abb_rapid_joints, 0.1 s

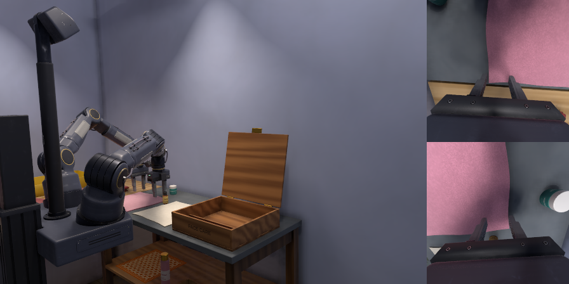R joints -29 90 23 32 -42 76 -41, 558 182 35, 0 0 -100, 100 -1 0, 48. L joints 26 51 13 73 -36 55 -88, 559 368 35, 0 0 -100, -100 1 0, 48. Torso joints 507. Base. Camera -480 -1206 494, 72 69 -12, 69 -72 -3
T_ROB_R: MoveAbsJ [-29.4,89.7,23.2,31.7,-41.7,75.7,-40.9], vmax, fine, tool0;
T_ROB_R: g_MoveTo 48.4;
T_ROB_L: MoveAbsJ [25.5,51.4,13.1,72.9,-36.1,55.5,-87.5], vmax, fine, tool0;
T_ROB_L: g_MoveTo 48.0;
Set_torso [506.5];
Set_base [0.0,0.0,0.0];

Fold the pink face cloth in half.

T_ROB_R: MoveAbsJ [-29.3,89.5,23.2,31.9,-41.7,75.8,-41.3], vmax, fine, tool0;
T_ROB_L: MoveAbsJ [25.5,51.2,13.1,73.2,-36.1,55.4,-87.4], vmax, fine, tool0;
Set_base [0.0,-0.1,0.0];
